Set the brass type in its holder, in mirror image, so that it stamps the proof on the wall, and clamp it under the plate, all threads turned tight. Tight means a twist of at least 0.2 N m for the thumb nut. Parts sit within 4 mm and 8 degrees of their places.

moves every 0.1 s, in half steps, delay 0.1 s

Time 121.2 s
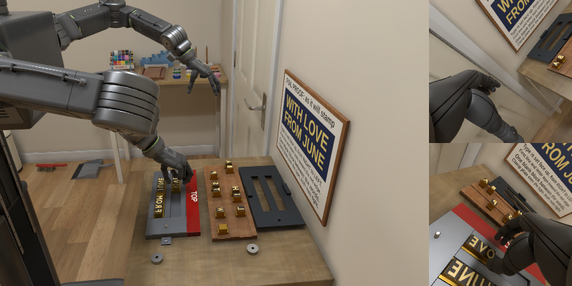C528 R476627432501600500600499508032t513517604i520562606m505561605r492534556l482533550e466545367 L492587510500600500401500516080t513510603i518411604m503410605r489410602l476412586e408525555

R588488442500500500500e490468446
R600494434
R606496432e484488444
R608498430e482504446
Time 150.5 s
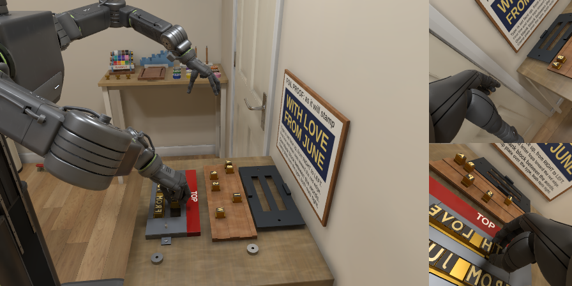C528 R477631414501600502600499500015t512525604i521552606m505553605r492534548l482534543e458554345 L492587509500600500401500516080t513510603i518411604m503410605r489410602l476412586e408525555

hold
hold
R498498500
hold
hold
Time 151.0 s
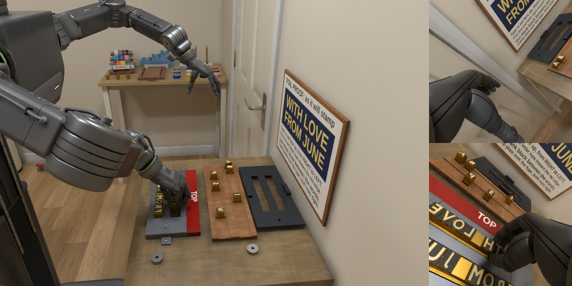C528 R476632415501600502600499500015t512525604i521552606m505553605r492534548l482534543e458555346 L492587509500600500401500516080t513510603i518411604m503410605r489410602l476412586e408525555

Rt502510497i498494498m500496498
Rt500501500i500500501m500499500
Rt500499500i500501500m500501500
Rt500499500i501501500m500502500
Rt500498500i500502499m500502500
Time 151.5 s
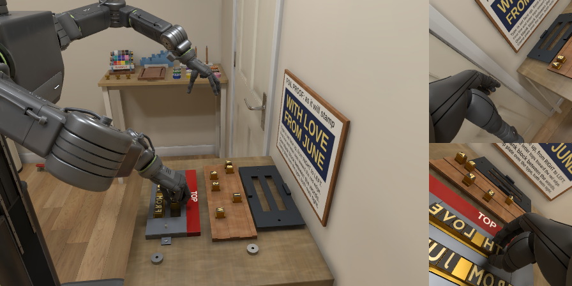C528 R476632415501600502600499500018t512523605i521553606m505554605r492534548l482534543e458555346 L492587509500600500401500516080t513510603i518411604m503410605r489410602l476412586e408525555

Rt500498500i500503500m500503500
Rt501493500i499509500m500506500r500500502l500499502
Rt501495500r500499503l500499504
Ri499505499
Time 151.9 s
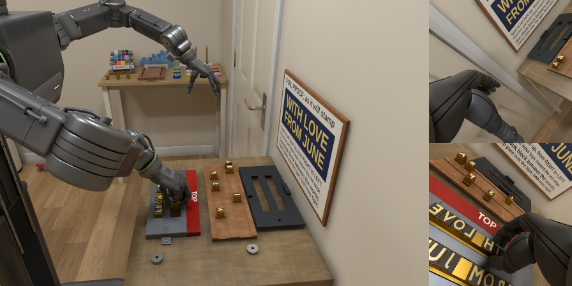C528 R476632415501600502600499500022t512522605i521555606m505557605r492534548l482534543e458555346 L492587509500600500401500516080t513510603i518411604m503410605r489410602l476412586e408525555

Rr500500505
Rr500500504l500500501
Rl500500501
R498496498r500500502l500500501
